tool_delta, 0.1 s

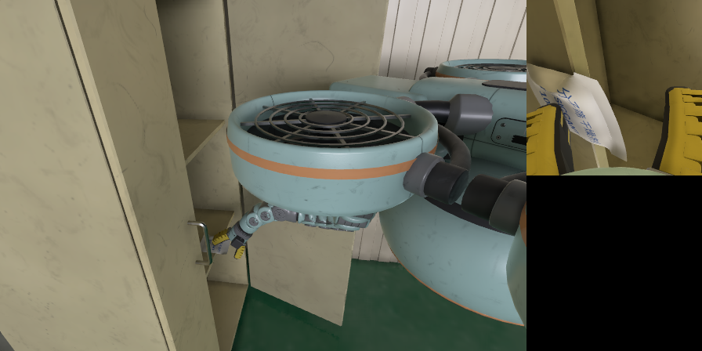R -159 701 781, -62 78 7, 77 63 -9, 67. Camera 1195, -2 47 88, 100 4 0

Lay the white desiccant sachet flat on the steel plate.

R501489500516499499460
